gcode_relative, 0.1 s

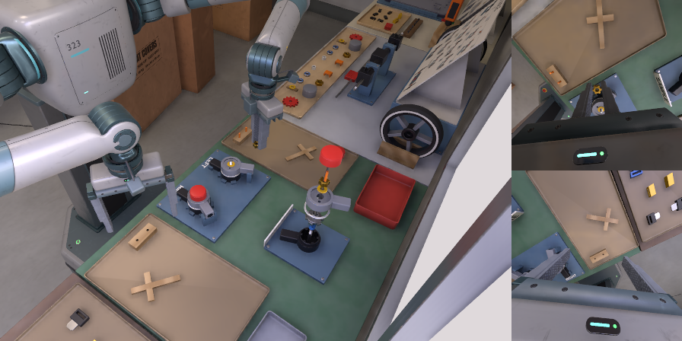R 488 -239 949, 0 0 -100, -60 -80 0, 128. L 537 158 902, 0 0 -100, 92 -40 0, 22. Base. Camera 941 -518 1642, -35 58 -74, 83 56 4

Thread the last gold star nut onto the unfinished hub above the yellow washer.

T2 G91 G1 X-6.9 Y-15.9 Z-1.9 A0.1 B0.0 C0.4 S13.6
